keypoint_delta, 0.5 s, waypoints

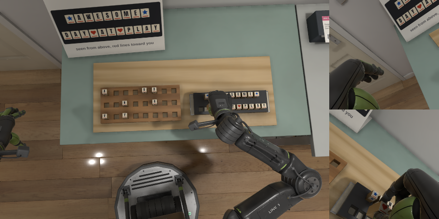R 166 933 158, 0 100 0, -4 0 100, 5, tips 15 32 124, 16 59 125, 6 44 64, -10 41 57, -21 41 52. L -459 816 59, 0 100 0, 20 0 -98, 96, tips 15 12 123, 21 -106 124, 4 -106 125, -13 -107 122, -28 -104 102. Base. Camera 1060, -1 99 15, 100 1 0

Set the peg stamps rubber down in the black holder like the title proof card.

R550540505501500505501500495t501515496i502486495m500500499r499501499l500501499 L501500500499500500499500500 B500500500
